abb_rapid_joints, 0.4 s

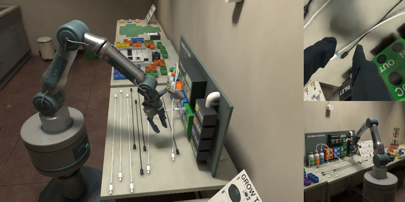R joints -5 25 104 8 33 38, 629 76 121, 30 11 -95, 58 76 27, 34. Torso joints 85. Base. Camera 821 -759 849, -24 79 -56, 96 30 1
MoveAbsJ [-5.4,25.0,103.8,8.3,33.3,37.9], vmax, fine, tool0;
g_MoveTo 33.8;
Set_torso [84.9];
Set_base [0.0,0.0,0.0];

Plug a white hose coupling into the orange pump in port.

MoveAbsJ [-1.6,26.5,104.4,15.4,27.6,44.6], vmax, fine, tool0;
Set_base [0.2,0.1,0.0];
